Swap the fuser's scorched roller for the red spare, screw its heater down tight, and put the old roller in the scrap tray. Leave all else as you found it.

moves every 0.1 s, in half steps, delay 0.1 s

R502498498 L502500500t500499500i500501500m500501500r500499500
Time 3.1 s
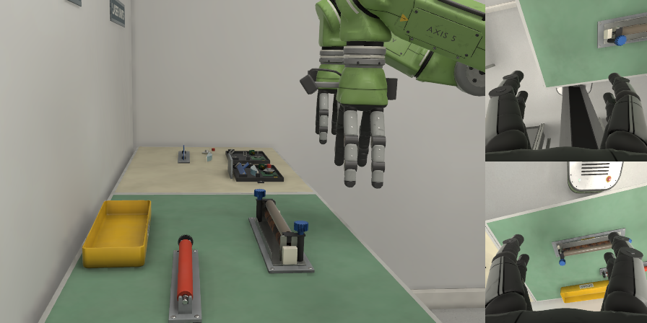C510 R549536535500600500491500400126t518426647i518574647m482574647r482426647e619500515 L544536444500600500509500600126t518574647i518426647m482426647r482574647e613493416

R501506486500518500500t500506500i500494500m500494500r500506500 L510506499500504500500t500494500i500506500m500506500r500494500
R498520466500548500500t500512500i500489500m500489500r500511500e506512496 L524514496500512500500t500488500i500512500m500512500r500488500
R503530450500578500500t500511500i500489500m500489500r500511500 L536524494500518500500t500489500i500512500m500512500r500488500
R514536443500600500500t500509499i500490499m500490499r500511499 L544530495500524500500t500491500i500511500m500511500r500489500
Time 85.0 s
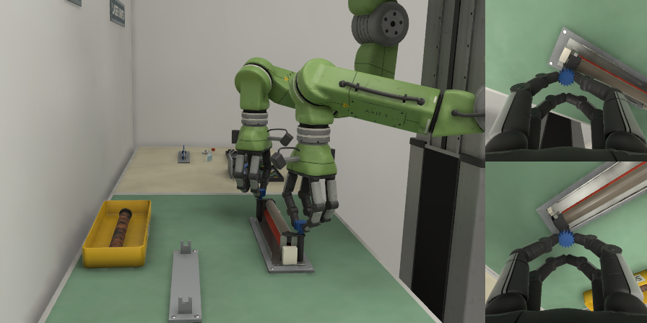C510 R509571545500600500441500419017t519484646i518517646m482505641r482495641e581518571 L534571485500600501469499595017t519516646i518483646m482496642r482505642e605513457

R513498511500618500500 L499498482498618500500
R515498509500618500500t500519491i499472486m500482490r500518490 L495498482500620500500t499480491i500528486m500518489r500482490
R518498505500620500500t500506498i500491497m500494498r500506498 L493498484500620502500t500494498i500509497m500506497r500494497
R516498501500608500500t500499500i500501500m500501500r500499500 L491498485500606502500t500501500i500499500m500499500r500501500
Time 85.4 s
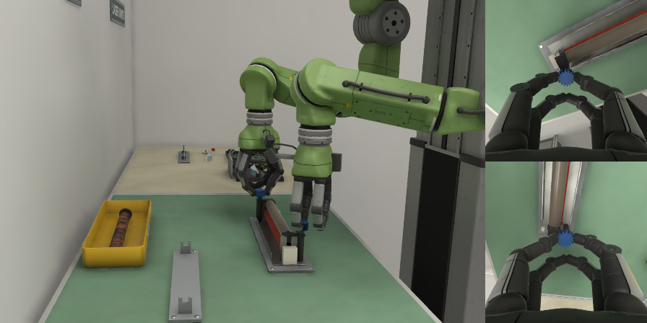C510 R512571547500600500400500495018t519483646i518517646m482506642r482495642e584518572 L533571481500600500555500583018t519517646i518483646m482495642r482506642e606511459

R510498501500564500500m500501500 L493498491500564500500t500501500i500499500m500499500r500501500
R504500500500522500500t500499499i500502500m500501499r500499499 Lt500501500i500499500m500499500r500501500
Rt500499500i500502500m500502500r500498500 Lt500501500i500498500m500498500r500501500
R500500500t500499499i500502500
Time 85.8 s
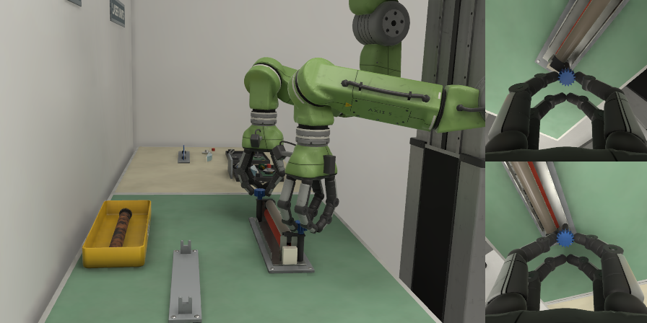C510 R514571547500600500403500524023t519480646i518519646m482508642r482492642e586518573 L532571480500600500576500565023t519520647i518481646m482493642r482508643e606511460

R498500500500488498500i500501500m500501500r500499500 L502500502500488500500t500501499
R492500499500446498500 L508500507500446500500i500500499r500501500
R486500499500402500500 L509500513500404500500i500501500m500497501r500504501
R484500497500384500500t500501500m500507502r500493502 L507500516500386500500i500499500m500491502r500508502
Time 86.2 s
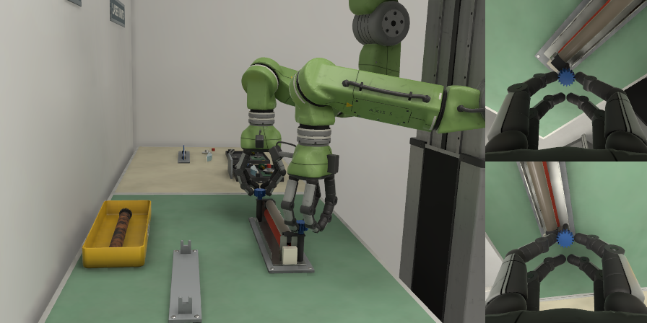C510 R512571547500600500401500485025t519479646i518520646m482509642r482492642e584518572 L533571481500600500546500589024t519521646i518480646m482491643r482510643e606511459

R484500493500382500500t500500501m500509503r500490503 L505500518500382500500t500500501m500491503r500508503
R485498489500382500500i500501500m500509504r500490504 L501500518500380500500m500492503r500507503
R489498487500382500500m500507503r500493503 L497500518500380500500m500495502r500505502
R493500486500382500500 L493500516500382500500m500496501r500504501
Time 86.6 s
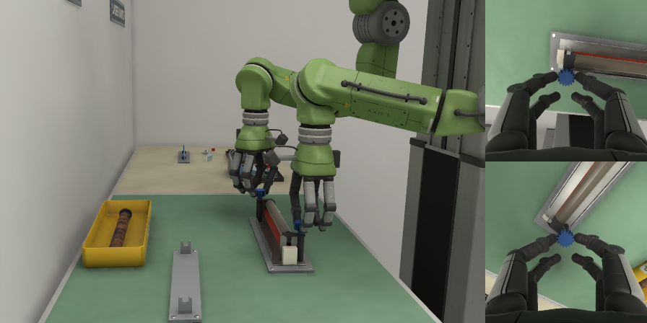C510 R509571545500600500440500420025t519479646i518521646m482517646r482482646e581518571 L533571485500600500470500595025t519521646i518479646m482482646r482518646e605513457

R495500484500380500500 L489500513500382500500
R499500482500382500500r500499500 L485500511500382500500
R503500482500382500500m500501500 L483498509500382500500
R509498485500382500500r500499500 L484498503500382500500
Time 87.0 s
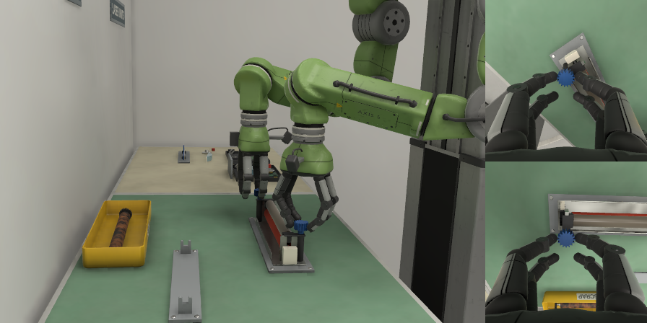C510 R508571542500600501525501403026t519479647i518521646m482520647r482480647e579517571 L531571488500600500407500537025t519521647i518479646m482480646r482520646e601515458

R511498487498382498500 L484500499500382500500
R515500489498382498500 L484500497500382500500
R517500491500382500500 L484500493500380500500
R518500495500382500500 L487498489500382502500
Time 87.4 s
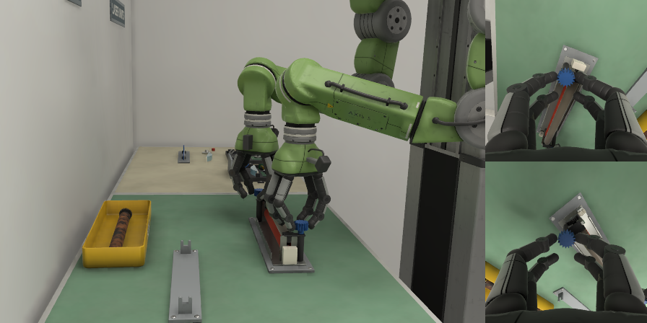C510 R511571539500600500595500470026t519479647i518521646m482521647r482479647e579515573 L526571487500600500420500440025t519521647i518479646m482480646r482521646e598518460

R518500499500382500500 L491498487500382502500
R520498503500382500500 L495500484500382500500
R518498507498382500500 L497500482500382500500
R515500511498380500500 L501500482500380500500
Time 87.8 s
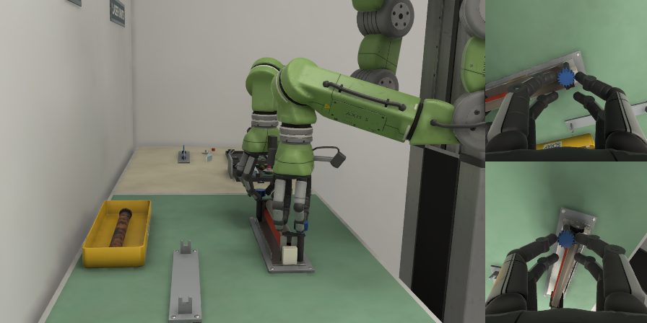C510 R515571539500600501589500546026t519479647i518521646m482521647r482479647e581513575 L525571484500600500485500401025t519521647i518479646m482479646r482521646e598519461

R511500515500382500500 L503500484500382500500
R509500517500382500500 L507498484500382500500
R505500516500382500500 L513500485500382500500
R503498516500382500500 L515500489500382500500
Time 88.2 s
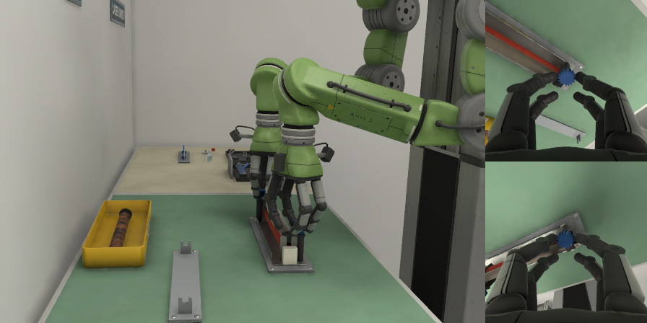C510 R517571542500600500520500598026t519479647i518521646m482521647r482479647e585510576 L526571481500600500568500427025t519521647i518479646m482479646r482521646e599519462

R499498518500382500500t500503500i500497500m500497500r500503500 L516500493500382500500t500497500i500502500m500503500r500497500
R493500518500380500500t500505500i500496500m500495500r500505500 L518500495500382500500t500495500i500504500m500504500r500496500
R491500513500392500500t500505500i500496500 L516500499500394500500t500495500m500504500r500496500
R495500508500440500500t500500499i500496500m500495500r500505500 L510500501500438500500t499500500i500504500m500504500r500496500
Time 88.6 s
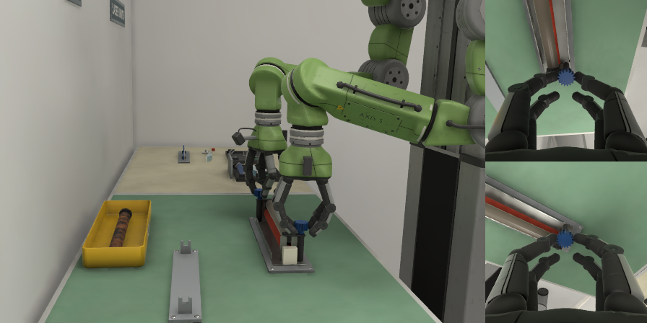C510 R516571546500600500436500577022t519481647i518519646m482518647r482482647e587507575 L530571479500600500600500506021t519518647i518481646m482482646r482518646e603519462

R500500502500494500500t500507497i500492497m500492497r500508497 L500498502500492500500t500493497i500509497m500508497r500492497
R504500494500552500500t500517493i500477490m500479490r500521490 L492500501500552500500t500482492i500524490m500522490r500478490
R509500489500594500500t500527487i500466481m500468481r500532481 L486500501500596500500t500473486i500535480m500532481r500468481
R507500484500612500500t500529485i500463478m500472482r500528482 L482498505500614500500t500473486i500537479m500527483r500473483
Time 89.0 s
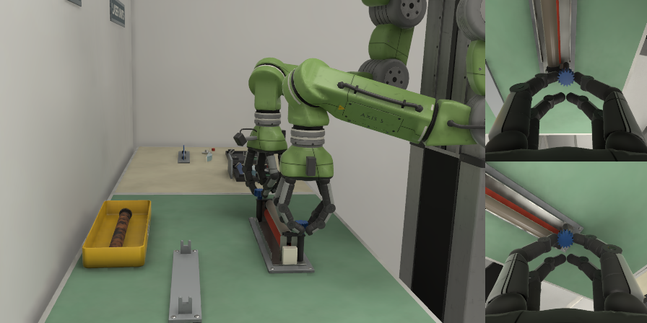C510 R517571545500600500454500589018t519483646i518517646m482505642r482495642e587508575 L529571479500600500599500485017t519516646i518483646m482495642r482505642e603519462

R503500484500618500500i500462478 L484498507500618500500t500472486i500538478m500525485r500475485
R499498484500620500500t500528486m500475484r500525484 L485498511500618500500
R495498484500618500500 L487498515500618500500
R491498485500618500500 L491498517500618500500t500473486m500524485
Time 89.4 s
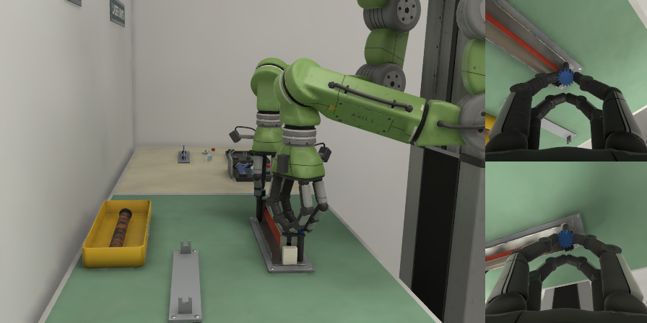C510 R517571541500600500539500592017t518484646i518516646m482505642r482495642e585511576 L525571481500600500551500414017t519516646i518483646m482495642r482505642e599519462

R489498487502620500500 L495498518500618500500i500536480m500523486r500476486
R485498489502620500500 L501498520500618500500t500474487r500477486
R482500493500618502500 L505498518500618500500i500535481m500522487r500478487
R482498497500618502500 L509498517500618500500t500475488m500521487
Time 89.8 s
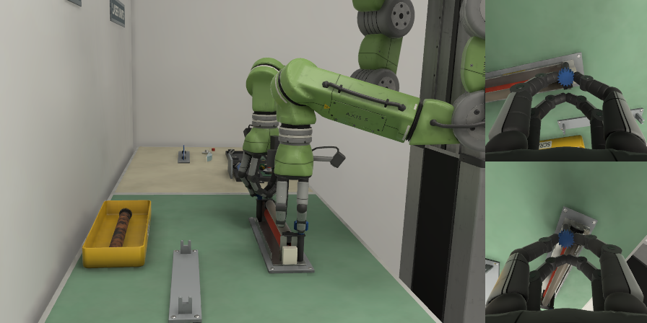C510 R514571539501600500593499537017t518484646i518517646m482505642r482495642e582513575 L525571485500600500475499403017t519516646i518483646m482495642r482505642e597519461

R482498501500618500500t500526487i500463479m500476486r500524486 L513498515500618500500i500534482r500479487
R482500505500618500500 L515498513500618498500t500476488m500521488r500479488
R483498509502618500500t500525488i500464480m500477487r500523487 L517498509500618498500i500533482m500520488r500480488
R487498513502620502500 L520498503500618500500
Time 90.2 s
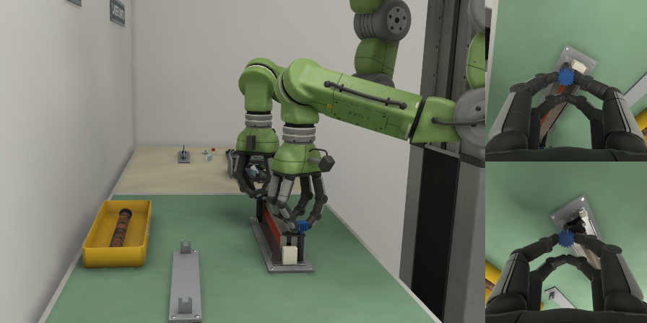C510 R510571539501600500581499441017t518484646i518517646m482505642r482495642e578516572 L528571488500600500405500469017t519516646i518483646m482495642r482505642e599517459

R489498515500618502500t500523489i500466481m500478487r500521487 L520498499500618500500t499477489i500532483m500519489r500481489
R491500517500618500500i500467482m500480488r500520488 L518500495500618500500
R495500518502618500500t500521490i500468483m500481489r500519489 L519498491500618500500
R499498518502618500500i500469484m500482489r500518489e500502498 L515498489500618500500e518496495
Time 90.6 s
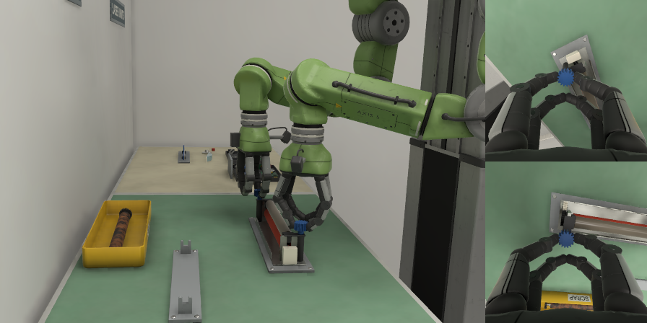C510 R508571543500600500504500400017t518484646i518517646m482505642r482495642e579518571 L532571487500600500417500555017t518516646i518483646m482495642r482505642e602514458

R503498518500618500500t500521491m500482490r500518490 L513500485500618500500
R507500516500618502500 L509498483500620500500
R511500515502618502500 L505500482498618500500i500531484
R513500513502620500500t500521491i499471486m500483491r500517491 L501500482498618502500
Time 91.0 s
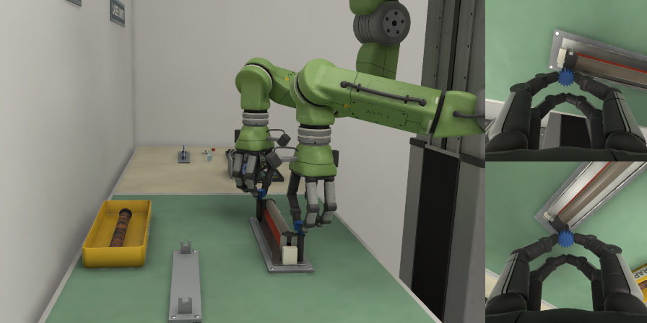C510 R510571546500600500425500434017t518484647i518517646m482505642r482495642e582518571 L534571484500600500491500600017t518516646i518483646m482495642r482505642e605513458

R515500509500618500500t500514494i500479491m500488494r500512494 L497498482500618500500t500484493i500523490m500513493r500486493
R516500505500618500500t500504498i500494498m500496498r500504498 L491498483500618500500t500495498i500507498m500504498r500496498
R516500503500608500500t500499500i500501500m500501500r500499500 L491500485500608500500t500501500i500499500m500499500r500501500
R510500501500564500500m500501500r500499500 L493500491500564500500t500501500i500499500m500499500r500501500
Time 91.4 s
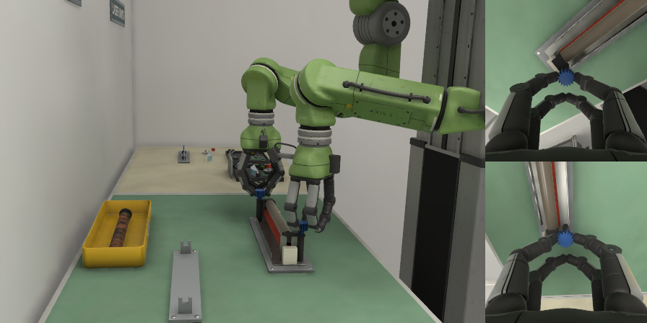C510 R513571547500600500400500505019t518482647i518517646m482506643r482494643e584518572 L533571481500600500563500578019t518517646i518482646m482494642r482506643e606511459

R504500500500522500500t500499500i500502500m500501500r500499500 L498500498500522500500t500501500i500498500m500499500r500501500
Rt500499500i500502500m500502500r500498500 Lt500502500i500498500m500498500r500502500
R500500500t500497500i500503500m500503500r500497500 Lt500502500i500497500m500498500r500502500
Rt500497499i500502500 Lr500502500
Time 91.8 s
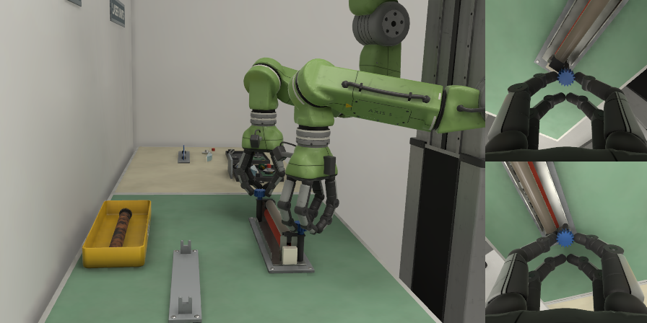C510 R514571547500600500403500524025t518479647i518520646m482509643r482491643e585518573 L532571480500600500576500565025t518520647i518479646m482491643r482508643e606511460

Rt500498500i500500499 Li500499500m500493502r500508502
R498500500500480500500t500501500i500499500m500507502r500493502 L502498502500482500500i500501500m500491503r500509503
R490500499500436500500i500500501m500508502r500491502 L505498508500436500500m500491503r500509503
R486500499500398500500i500501501m500508503r500492503 L509500513500396500500m500494502r500506502
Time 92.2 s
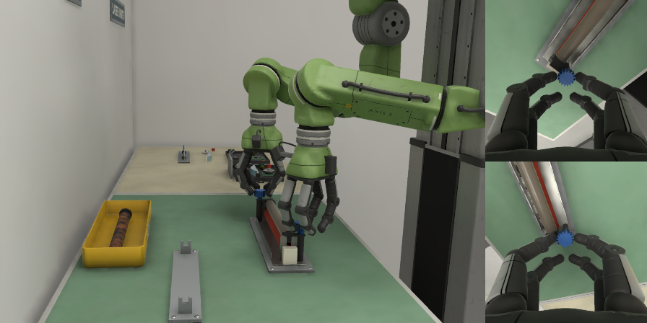C510 R513571547500600500400500502026t518479647i518520646m482515645r482485645e584518572 L533571481500600500561500580026t518521647i518479646m482483645r482517645e606511459

R484500497500384500500m500506502r500494502 L507500514500384500500m500496501r500504501
R484500493500382500500 L503500516500382500500
R485498489500382500500 L499500518500382500500
R489498485500382500500 L497500518500382500500
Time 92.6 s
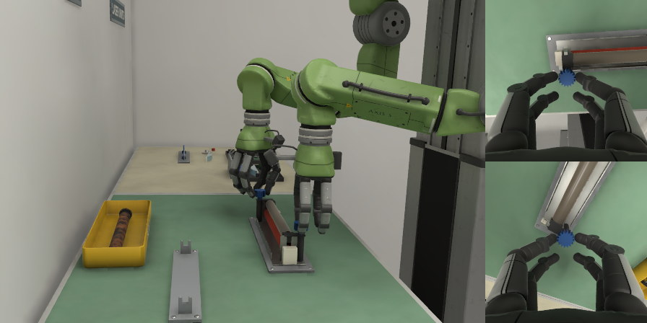C510 R509571546500600500435500424026t518479647i518521647m482520646r482480646e581518571 L533571484500600500477500597025t518521647i518479646m482480646r482520646e605513457

R493500484500380500500m500501500 L493500516500380500500
R497500484500382500500 L489500513500380500500
R501500484500382500500 L485500511500382500500
R505500482500382500500 L483498509500382500500
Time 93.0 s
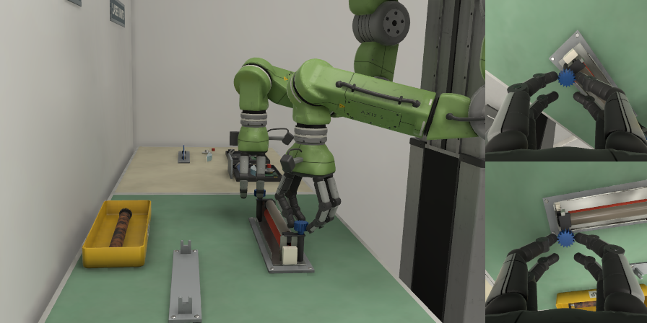C510 R508571543500600500508500400026t518479647i518521647m482521646r482480646e579518571 L531571487500600500415500552025t518521647i518479646m482480646r482520646e603515457

R509500485500382500500 L484498503500382500500
R511498487500382500500 L484500499500382500500
R515498489500382498500 L484500495502382500500
R519500491500382498500 L485500491500382500500
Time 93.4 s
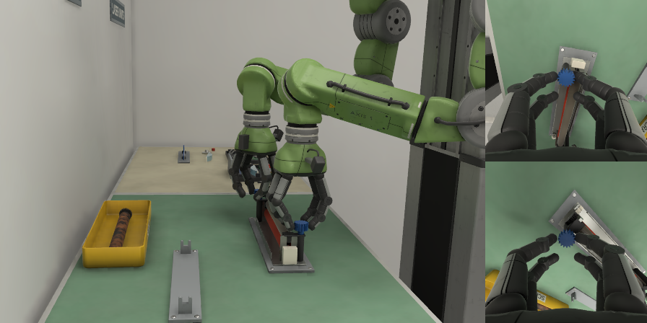C510 R510571539500600500583500444026t518479647i518521647m482521647r482480646e579516572 L528571488500600500406500466025t518521647i518479646m482480646r482520646e599517459

R518500495498382500500 L487498489500382500500
R518500501498382500500 L491498487500382500500
R518498505500382500500 L495500484500382500500
R518500507500380500500 L497500482500382500500
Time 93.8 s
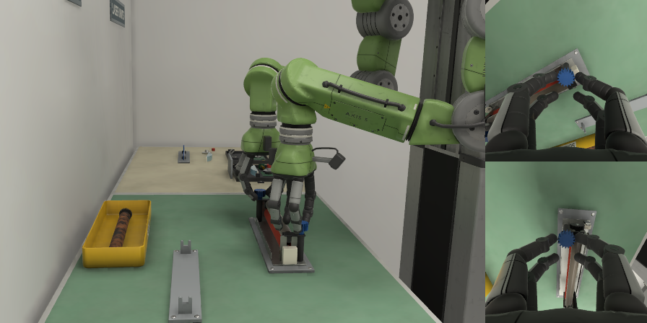C510 R514571539500600500592500540026t518479647i518521647m482521647r482480646e582513575 L525571484500600500479500402025t518521647i518479646m482480646r482520646e597519462

R515500511500382500500 L501500482500382500500
R511500515500384500500 L505500484500382500500
R509500517498382500500 L509498485500382500500
R505500518498382500500 L513500487500382500500
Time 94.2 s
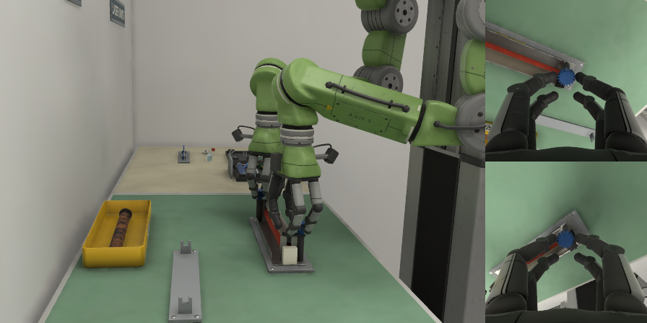C510 R517571542500600500526500597026t518479647i518521647m482521647r482480646e585510576 L526571481500600500563500422025t518521647i518479646m482480646r482520646e600519462

R501498518500382500500 L517500489500382500500
R497498516500382500500t500505500i500495500m500496500r500504500 L516500493500382500500t500495500i500504500m500504500r500496500
R493500516500382500500t500506500i500494500m500495500r500505500 L518500497500382500500i500505500
R491500513500400500500t500506500i500494500r500505500 L514500499500402500500t500495500m500504500r500495500
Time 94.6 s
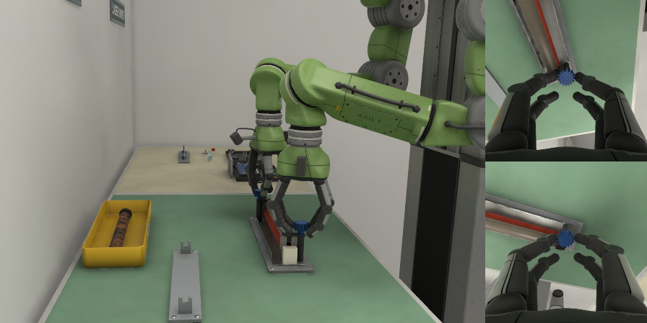C510 R516571545500600500451500587022t518481647i518519647m482519647r482481647e587508575 L529571479500600500599500489022t518519647i518481647m482481646r482519646e602519462

R495500508500448500500t500500499i500499499m500495500r500505500 L508500501500448500500t500500499i500500499m500504500r500495500
Rt500506497i500493497m500495498r500504498 Lt500498499i500501499m500501500r500498500
Rt500517493i500477490m500481491r500518491 Lt500489496i500514495m500511496r500489496
Rt500526488i500465482m500470483r500530483 Lt500478491i500529487m500525487r500476487
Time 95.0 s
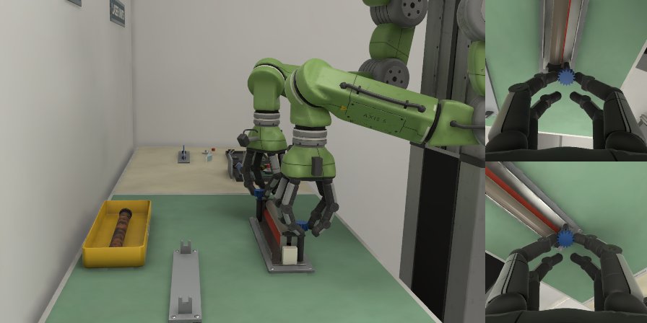C510 R516571546500600500424500566019t519482647i518517646m482510644r482490644e587507574 L530571479500600500597500523020t518518647i518482646m482487646r482513646e604519461

Rt500530485i500461477m500470481r500530481 Lt500470484i500539477m500534478r500466478
Ri500461477m500475484r500526484 Li500538478m500526484r500474483
Li500539478
R500498500500504500500 L498498500500504500500
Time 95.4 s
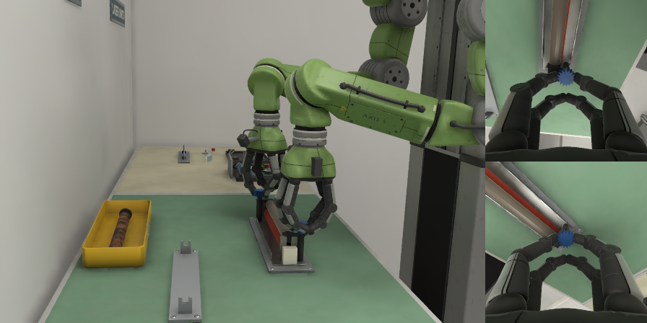C510 R516571546500600500425500566017t519483646i518516646m482505642r482495642e587507574 L530571479500600500597500522017t518516646i518483646m482495641r482505642e604519461

R502498496500540500500 L492498499500540500500t501472485
R507498490500588502500 L486498501500586500500
R507498484502612502500 L482498505500612500500
R503498482500620500500 L481498509500618500500
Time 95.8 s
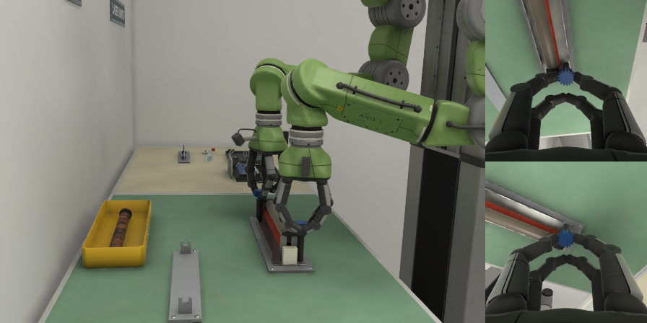C510 R517571544500600501470499595017t518484646i518516646m482505642r482495642e587508576 L528571479500600500595500469017t519516646i518483646m482495642r482505642e602519462

R499498484500618500500 L485498511500618500500
R495498484500618500500 L489498515500620500500
R493498486500620502500 L493498518500620500500
R489498487500620502500 L495498518500618500500
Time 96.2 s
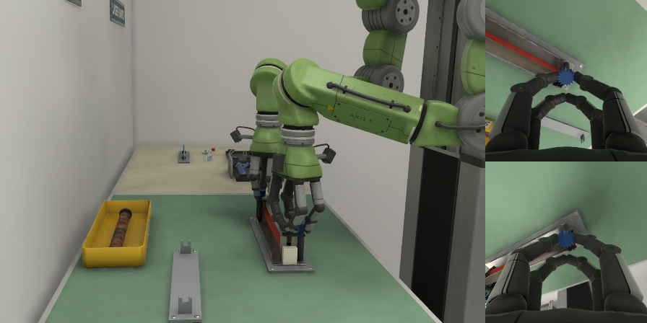C510 R517571541501600500546500589017t518484646i518516646m482505642r482495642e585511576 L525571481500600500545500411017t519516646i518483646m482495642r482505642e599519462

R487498489500618500500 L501498518500618500500
R484498493500618500500 L505498518500618500500
R482498497502620500500 L509500517500620500500
R482498501502620500500 L513498515500620500500
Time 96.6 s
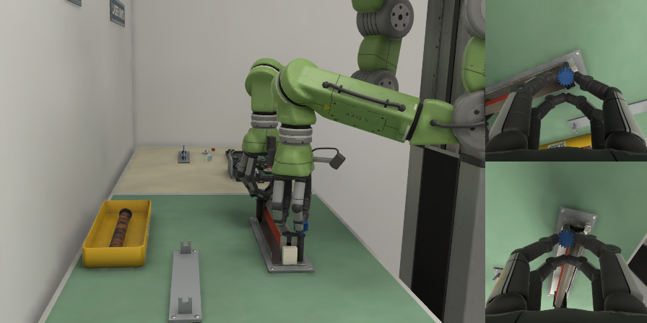C510 R514571538501600500598500520017t518484646i518517646m482505642r482495642e582514575 L525571485499600500458500409017t519516646i518483646m482495642r482505642e598519461

R482498505502618502500 L515498511498618500500
R483498509500618502500 L518500507498618500500
R487498511500618500500 L520498503498618500500
R489498513502618500500 L520498499500618500500
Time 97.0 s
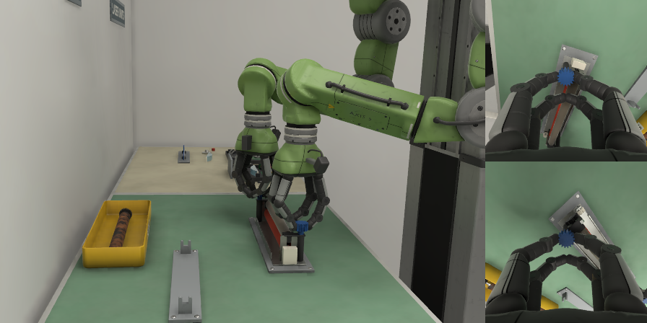C510 R509571540500600500569500428017t518484646i518517647m482505642r482495642e579517572 L528571488500600500401500487017t519516646i518483646m482495642r482505642e599517459

R493498516502620500500 L518500495500618500500
R495498518500616500500 L517498491500616500500
R499498516500596500500 L513498489498596500500
R501498510502570500500 L509498491500570502500
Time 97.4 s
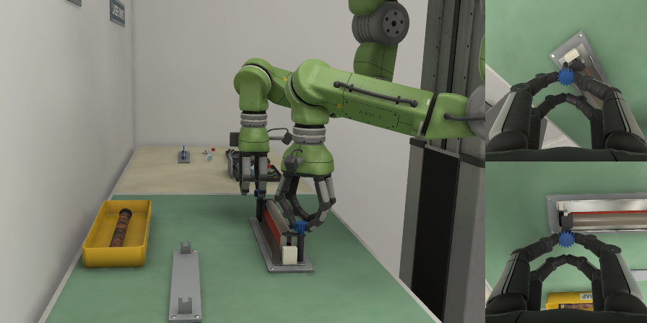C510 R508571543500600500493500400017t518484646i518517647m482505642r482495642e579518571 L532571487500600500423500564017t519516646i518483646m482495642r482505642e602514457

R501498508502556500500 L505498490500558502500
R501498508500552500500 L505498490500554500500t499472485i501539477
R503498508500552500500 L503498490498552500500i501539477
R504498506500552500500 L503498490498552502500i501539477
